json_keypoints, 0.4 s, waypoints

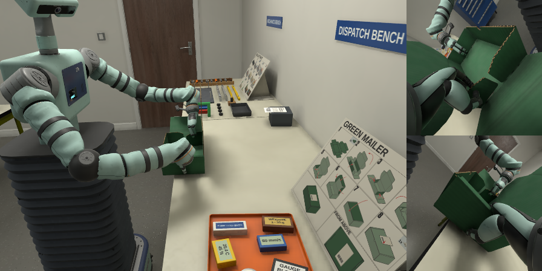R 485 -123 22, 0 21 -98, 7 98 21, 3, tips 12 33 103, 18 48 105, 3 50 104. L 523 127 49, 14 0 -99, 3 100 0, 0, tips 15 -34 90, 16 -46 91, 5 -38 53. Base. Camera 562 -1056 585, 0 91 -41, 100 -2 -5
{"right": {"points": [484.5, -147.9, 139.4, 484.1, -134.5, 19.5, 485.8, -111.7, 24.4], "thumb": [12.0, 32.7, 102.8], "index": [18.3, 47.7, 104.7], "middle": [3.5, 49.7, 104.0]}, "left": {"points": [506.4, 126.8, 167.5, 523.0, 136.6, 48.6, 522.3, 116.6, 48.5], "thumb": [15.3, -33.9, 90.1], "index": [15.6, -46.0, 91.4], "middle": [5.4, -37.6, 53.4]}, "base": [0.0, 0.0, 0.000]}

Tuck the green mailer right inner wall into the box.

{"right": {"points": [480.8, -146.1, 130.6, 481.2, -130.2, 11.2, 482.8, -110.8, 15.5], "thumb": [13.3, 47.6, 96.9], "index": [17.1, 37.9, 100.9], "middle": [3.2, 45.7, 102.3]}, "left": {"points": [506.1, 127.1, 170.2, 522.8, 136.9, 51.4, 522.1, 116.9, 51.3], "thumb": [15.4, -37.2, 88.6], "index": [16.1, -42.8, 90.0], "middle": [5.4, -37.6, 53.6]}, "base": [0.0, 0.2, 0.000]}
